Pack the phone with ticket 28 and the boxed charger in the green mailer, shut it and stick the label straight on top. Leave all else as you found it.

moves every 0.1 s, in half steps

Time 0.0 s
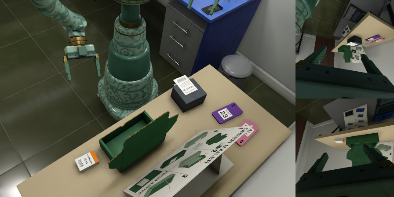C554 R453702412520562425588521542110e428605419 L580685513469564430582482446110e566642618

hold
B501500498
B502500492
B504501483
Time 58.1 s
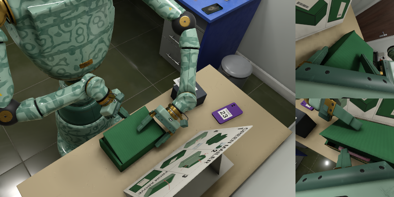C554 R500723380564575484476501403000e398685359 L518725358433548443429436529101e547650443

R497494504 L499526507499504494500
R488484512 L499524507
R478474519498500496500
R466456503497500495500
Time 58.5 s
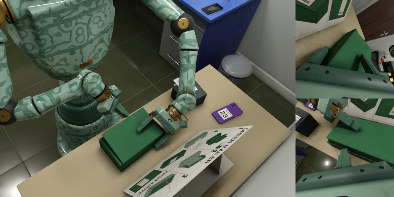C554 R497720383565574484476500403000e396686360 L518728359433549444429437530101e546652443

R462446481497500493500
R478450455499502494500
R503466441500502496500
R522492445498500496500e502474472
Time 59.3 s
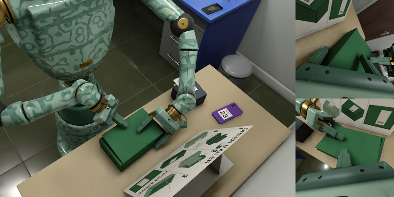C554 R497719368569570482475500403000e391681353 L518728359434550444428437530100e545652443

R495544504 L498502501499500498500
R497532504
R498520501
hold
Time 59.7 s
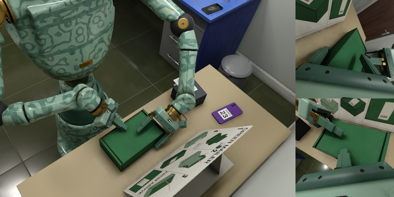C554 R497724369569570482475500403000e390683355 L517728359434550444428438530100e545652443

hold
R497486499501500502500 L516480492
R496470497 L533460491
R497460495500498500500e501482479 L543436506499500498500
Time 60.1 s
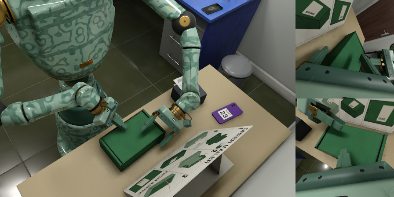C554 R496720368569571483475500403000e390682354 L522723358434550444428438530100e546649443

R494462492 L545422529498500496500
R492468488500496500500 L540430545495502489500
R488476484500494500500 L533448555490506480500
R484480477500494500500 L526466558489508477500
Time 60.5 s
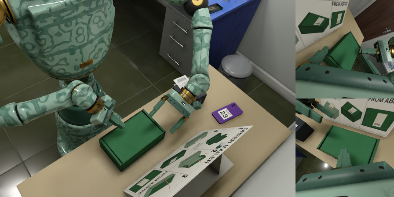C554 R494714365569570485479500402000e388678350 L531710368439554443422448534100e556636454

R480480472500492500500 L524478564486508471460
R478478468500490500500 L531486578484510463460
R476478469500490500500 L537490591482510458460
R481482474500492500500 L538496588480510459482
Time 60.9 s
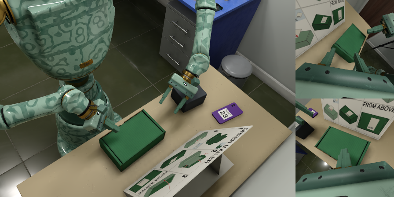C554 R489710359570570489485500401000e382671344 L538707385452563439413476544050e562627472

R482486477500494500500 L534504579482510462500
R482486476500494500500 L533508573485510465500
R481484474500492500500 L530512572485508465500
R478480468500490500500 L531512578483508460500e487512597
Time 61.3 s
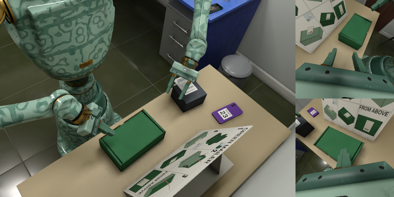C554 R485706353571570493491500400000e376665341 L545709402466567434414507551050e562625491

R474478464500490500500 L532512589480510454500e475524614
R474478466500490500500 L531510592478512451500e465520619
R476480469500490500500 L527508587477512453500
R482486477 L519506566483508464500
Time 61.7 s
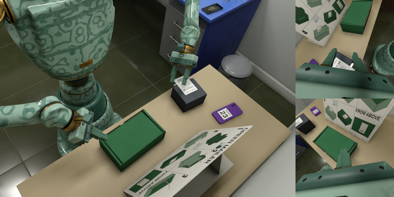C554 R480702346571570498498499400000e370657338 L552711421483564425428543554050e554629516

R489492486500496500500 L512504548490504474500
R492494488 L509502536490504478500
R492494488500498500500 L508502534490506480500
R493492490500496500500 L509500536490506480500
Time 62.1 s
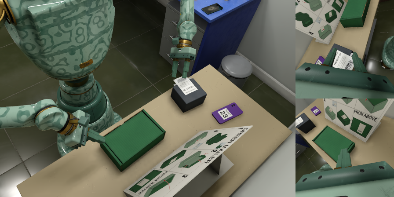C554 R478701343571570500500500400000e368654337 L553712429491561421438558553050e549630525

L509498536490504480500
L508500534490504480500
L509502533490506478500
L510502535490504478500
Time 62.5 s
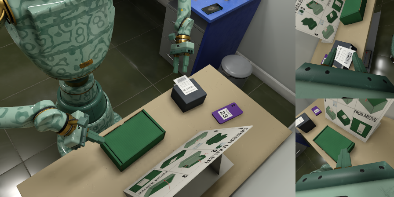C554 R478700343571570501501500400000e367653337 L555713437497557418449570550050e546627530

L510502539490504476500e491488513
L514504556485508465500e491488513
L518510560482508458500e495496509
L512518521488506470500
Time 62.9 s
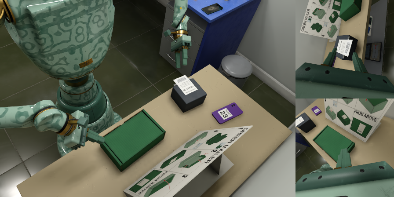C554 R478700343571570501501500400000e367652337 L558715448506547412471585544050e544625532

L508522480493504486500
L504514476
L500504491
R498498501
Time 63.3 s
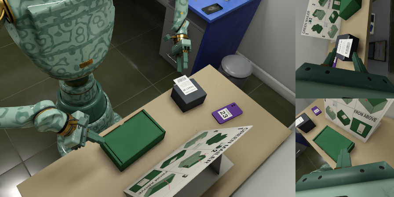C554 R478700343571570501501500400000e367653337 L559717444506545411474587542050e546629529

hold
L500502496
L502512481
L502520468500502500500
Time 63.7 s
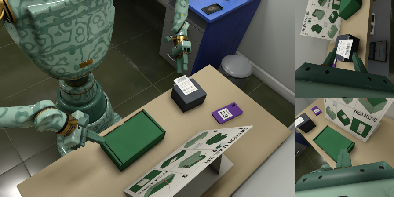C554 R478700343571570500501500400000e367652337 L559719441506545411474587542050e547630528

L502520463
L502518468502502499500
L502510481
hold
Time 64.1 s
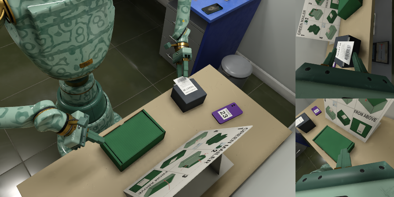C554 R478700343571571501501500400000e367652337 L559722435505546411475587543050e550634523

hold
hold
L498500501500500500460
L498500501500500500460
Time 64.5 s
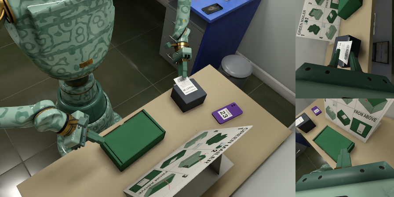C554 R478700343571570501501500400000e367652337 L559722436505546411475587543014e550634523

L498500501500500500470
L500498500
hold
hold
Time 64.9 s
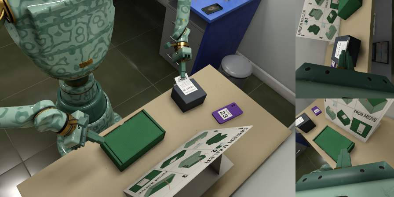C554 R478700343571570501501500400000e367652337 L559722436505546411475587543000e550634523

hold
hold
L500486500
L500470500
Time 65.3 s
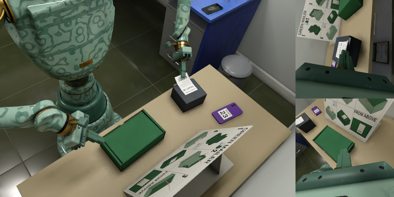C554 R478700343571571501501500400000e367652337 L559720435505546411475587543000e550634523

L497460504
L494454505
L483444497498498501500
L470438484
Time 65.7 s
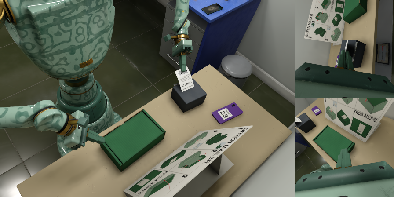C554 R478700343571570501501500400000e367652337 L557709435506546411474587543000e546628529

L457458461497496499500
L449484440496494497500
L443500428496494497500
L438502423499494498500
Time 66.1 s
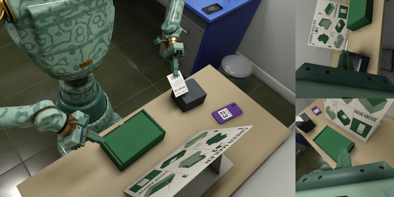C554 R478700343571571500501500400000e367652337 L545705422509543410474588539000e549631526

L436502422499494498500
L434504423498492496500
L434504423498492496500
L436502422498494496500
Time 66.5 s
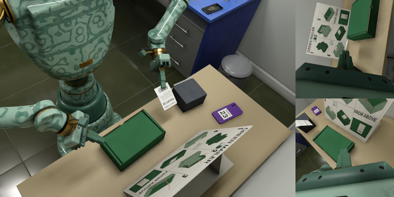C554 R478700343571571500501500400000e367652337 L531706404515542410473589537000e555642509

L435500420497494499500e518548380
L434502419497492499500e519524346
L437500420498492496500e507504326
L437500420498494496500e486494325
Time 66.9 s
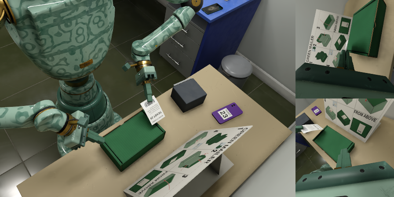C554 R478700343571571500501500400000e367653337 L517706386520539410473590533000e558649478

L437502421498494496500e468494338
L436500422498492496500e453498352
L441504429499494498500e447504381
L449510440500496500500e451510417
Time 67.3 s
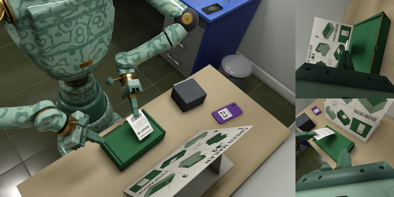C554 R478700343571571501501500400000e367653337 L505706372524537410474591531000e549649447

L458516454e457516443
L466518466
L478512477
hold
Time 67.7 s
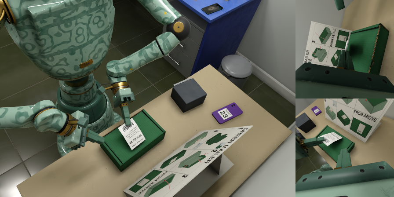C554 R478700343571571501501500400000e367653337 L498710363525537411473591531000e542652438

hold
hold
R521512507 L504512498500502500500
R545524511 L505526496500504500500
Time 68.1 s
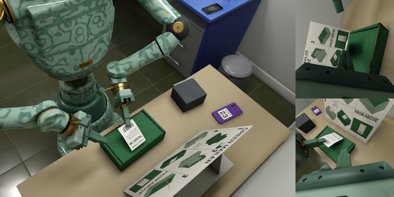C554 R481702344571570501501500400000e369654337 L498712363524537411473591531000e541653438

R568534516 L501528502502504504500
R579540522500498500500 L496524506505502506500
R583542524 L494526510511500508500
R578542522500498500500 L492530511514500511500
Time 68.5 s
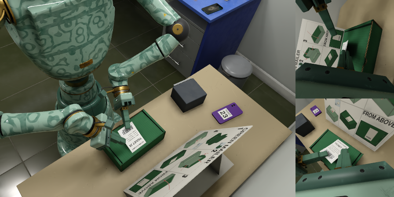C554 R498711348571571502503500400000e385663338 L497718364521543412469588536000e541655439

R562544523 L493528508515500513500
R545544525 L495524504515500513500
R528540522 L497514504511500508500
R518538518
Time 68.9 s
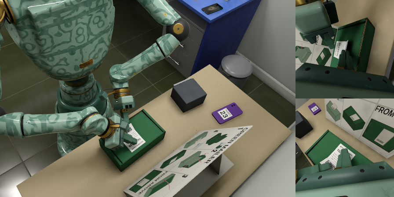C554 R507720353571571502503500400000e396669343 L497722365518552417463582544000e542655439

R509532514
R503524505
R498512501
L500500500
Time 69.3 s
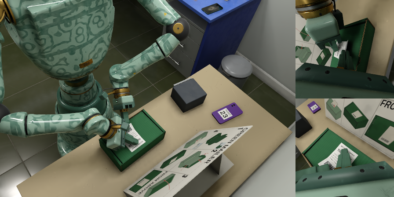C554 R508723354572570502503500400000e398672345 L496722365518552417463582543000e542655439

hold
hold
hold
hold
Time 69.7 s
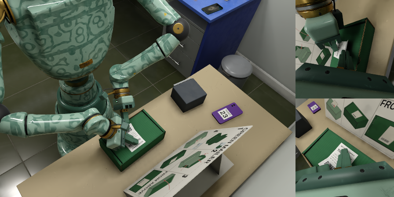C554 R508723354572570502503500400000e398672345 L496722365518552417463582544000e542655440

hold
L502498499
hold
hold
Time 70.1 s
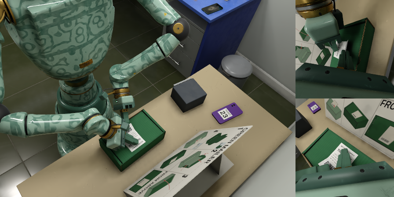C554 R508723354572570502503500400000e398672345 L496722365518553417463582544000e542655440

L502496499500500500510
L501492502500500500509
L498490519
L493490541
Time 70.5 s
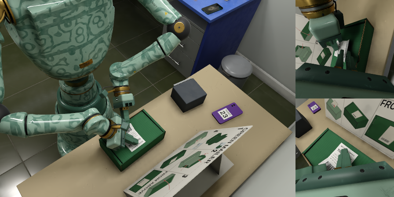C554 R508723354572570502503500400000e398672345 L496721368518553417462582544009e542654440

L502480559
L518468569499506498500
L545458565498518501500
L567454556498530501500
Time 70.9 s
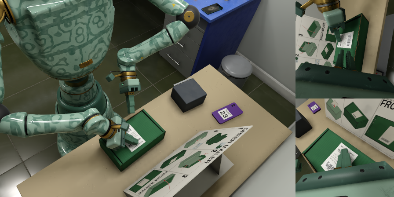C554 R508723354572570502503500400000e398672345 L503713381510552415467582547009e551648451

R496500502 L576452552498536501500
R492492506 L575454548500538500540
R478490524e483496497 L562462541501534502540
R465494537 L546472531501526502540
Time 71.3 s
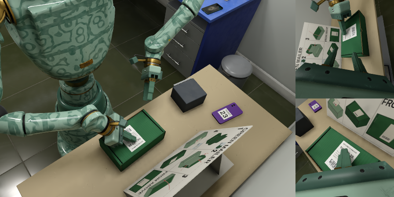C554 R505722357571571502503500400000e396672345 L517705391488552416480582554049e562631477

R473508531 L526484516500514500523
R490518512
L502500499
R498506501
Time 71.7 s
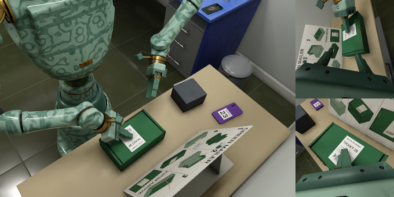C554 R503723360571570502503500400000e393673346 L519703393485552416482582554070e562628483

R496498502
R493490508
R478488524
R467496538
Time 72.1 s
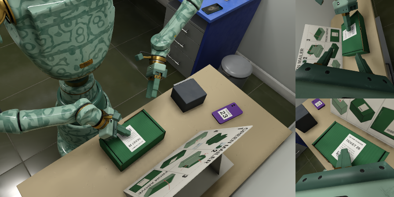C554 R499722363571571502503500400000e391674346 L520703392485552416482582554070e562628483

R474508528
R490516512
R499514503
hold
hold
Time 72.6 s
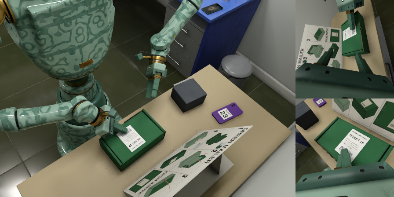C554 R497724366571570502503500400000e388676348 L519703393485552416482582554070e562628483

R500490500
R499474498
R490460494
R476456487500500500540
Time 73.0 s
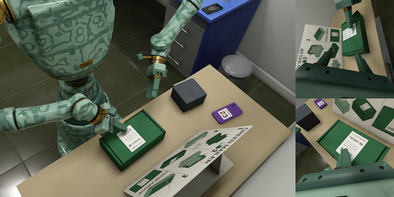C554 R496719365571571502503500400000e387674346 L520704393485552416482582554070e562628483

R456452474500500500540
R441452466500500500540
R434456461500500500530
R432456460
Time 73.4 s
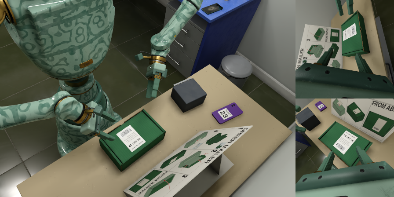C554 R485709358571571501502500400070e375665341 L520703392485552416482582554070e562628483

R432458462
R435462463
R447470468
R464478477
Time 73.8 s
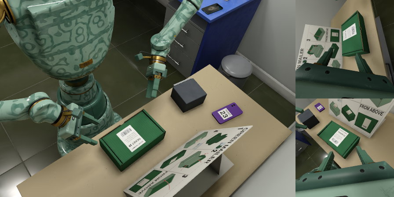C554 R471701351571570501502500400070e361653340 L519703393485552416482582554070e562628483

R481488489
R494496496
hold
hold
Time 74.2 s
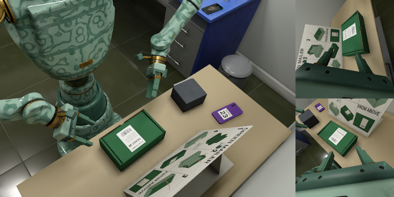C554 R469700349571571502503500400070e358651340 L520703393485552416482582554070e562628483

hold
hold
hold
hold
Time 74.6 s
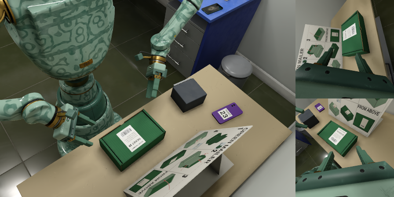C554 R469700349571571502503500400070e358651340 L519703393485552416482582554070e562628483

hold
hold
hold
hold
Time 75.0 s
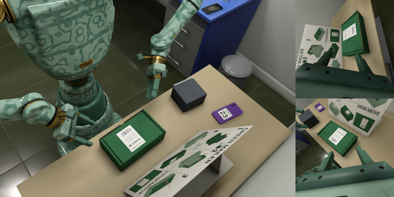C554 R469700349571571502503500400070e358651340 L519703393485552416482582554070e562628483

done
